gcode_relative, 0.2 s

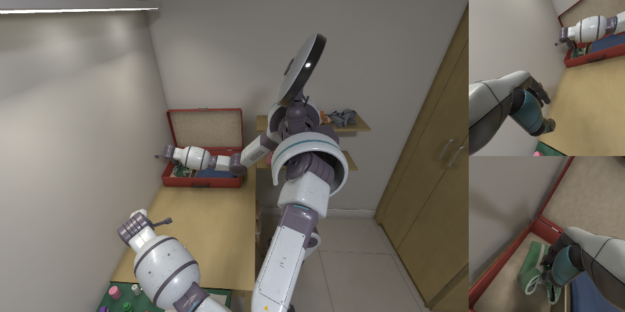R 742 -469 118, 1 -12 -99, -1 -99 12, 3, tips 16 40 153, 31 61 154, 5 65 155. L 620 250 305, 11 -14 -98, -62 77 -17, 40, tips 21 -28 153, 30 -88 155, 6 -88 154. Base. Camera 167 784 1056, 11 -82 -56, -99 -9 -6

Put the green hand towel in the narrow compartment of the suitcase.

T1 G91 G1 X0.5 Y16.0 Z-19.2 A2.2 B0.2 C0.1 S0.0
T2 G91 G1 X0.0 Y0.0 Z0.0 A0.0 B0.0 C0.0 S40.0
